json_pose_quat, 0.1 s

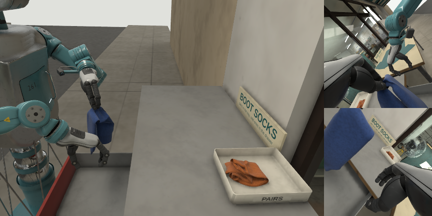R 420 -325 951, 0 0 -100, 97 26 0, 51, tips 15 14 124, 21 80 125, 4 80 125. L 411 -169 1066, 21 -37 -91, -45 79 -42, 0, tips 16 -37 126, 17 -52 126, 5 -46 124. Base. Camera 617 -806 1401, 4 88 -47, 100 -3 2
{"right": {"position": [0.420, -0.325, 0.951], "rotation": [0.000, 0.610, 0.793, 0.002], "gripper": 0.051, "thumb": [0.015, 0.014, 0.124], "index": [0.021, 0.080, 0.125], "middle": [0.004, 0.080, 0.125]}, "left": {"position": [0.411, -0.169, 1.066], "rotation": [0.055, -0.253, 0.943, -0.208], "gripper": 0.000, "thumb": [0.016, -0.037, 0.126], "index": [0.017, -0.052, 0.126], "middle": [0.005, -0.046, 0.124]}, "base": [0.000, 0.000, 0.000]}

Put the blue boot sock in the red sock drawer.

{"right": {"gripper": 0.050}, "left": {"thumb": [0.017, -0.059, 0.118], "index": [0.019, -0.036, 0.120], "middle": [0.005, -0.043, 0.122]}, "base": [-0.012, -0.051, -0.002]}
